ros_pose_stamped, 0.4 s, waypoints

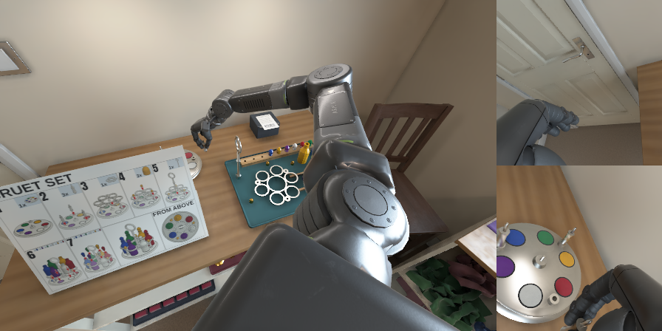R 522 -433 100, -1 0 -100, 97 23 -1, 3, tips 15 37 124, 23 53 125, 7 57 125, -10 42 57, -22 42 51. L 567 210 458, 0 0 -100, -100 0 0, 96, tips 15 12 123, 21 -106 124, 4 -106 125, -13 -107 122, -28 -104 102. Base. Head -54 46. Camera 53 -67 603, 39 -56 -73, -81 -59 2
right_pose: {position: {x: 0.5221, y: -0.4330, z: 0.1004}, orientation: {x: -0.619, y: -0.786, z: 0.002, w: 0.004}}
right_gripper: {position: 0.0032}
right_thumb: {thumb_x: 0.0149, thumb_y: 0.0365, thumb_z: 0.1238}
right_index: {index_x: 0.0234, index_y: 0.0530, index_z: 0.1249}
right_middle: {middle_x: 0.0067, middle_y: 0.0565, middle_z: 0.1255}
right_ring: {ring_x: -0.0099, ring_y: 0.0424, ring_z: 0.0565}
right_little: {little_x: -0.0222, little_y: 0.0421, little_z: 0.0514}
left_pose: {position: {x: 0.5670, y: 0.2099, z: 0.4579}, orientation: {x: 0.707, y: -0.707, z: -0.002, w: 0.001}}
left_gripper: {position: 0.0960}
left_thumb: {thumb_x: 0.0151, thumb_y: 0.0120, thumb_z: 0.1231}
left_index: {index_x: 0.0211, index_y: -0.1056, index_z: 0.1242}
left_middle: {middle_x: 0.0040, middle_y: -0.1062, middle_z: 0.1253}
left_ring: {ring_x: -0.0125, ring_y: -0.1069, ring_z: 0.1215}
left_little: {little_x: -0.0281, little_y: -0.1044, little_z: 0.1022}
base: {forward: 0.0000, left: 0.0000, turn_left: 0.000}
head: {pan: -0.943, tilt: 0.807}

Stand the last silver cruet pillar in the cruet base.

right_pose: {position: {x: 0.5698, y: -0.4008, z: 0.0794}, orientation: {x: -0.647, y: -0.762, z: 0.000, w: 0.002}}
right_gripper: {position: 0.0000}
right_thumb: {thumb_x: 0.0150, thumb_y: 0.0460, thumb_z: 0.1209}
right_index: {index_x: 0.0228, index_y: 0.0504, index_z: 0.1239}
right_middle: {middle_x: 0.0062, middle_y: 0.0501, middle_z: 0.1225}
right_ring: {ring_x: -0.0100, ring_y: 0.0428, ring_z: 0.0562}
right_little: {little_x: -0.0216, little_y: 0.0413, little_z: 0.0521}
left_pose: {position: {x: 0.5671, y: 0.2102, z: 0.4580}, orientation: {x: 0.707, y: -0.707, z: -0.001, w: 0.001}}
base: {forward: 0.0000, left: 0.0001, turn_left: 0.000}
